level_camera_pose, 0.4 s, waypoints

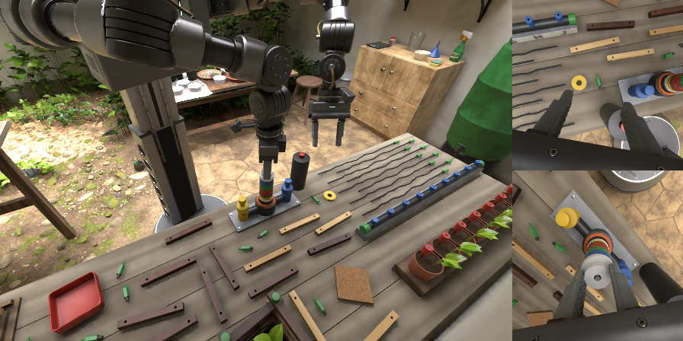R 32 447 499, 0 100 0, 2 0 100, 30. L 217 415 593, 2 91 -42, -100 0 -6, 62. Camera 627, 0 67 74, 100 0 0
R508612375500600500502500600030 L554604398502591458400500494062

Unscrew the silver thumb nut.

R508612374500600500419500559000 L554604398503591459400500494062
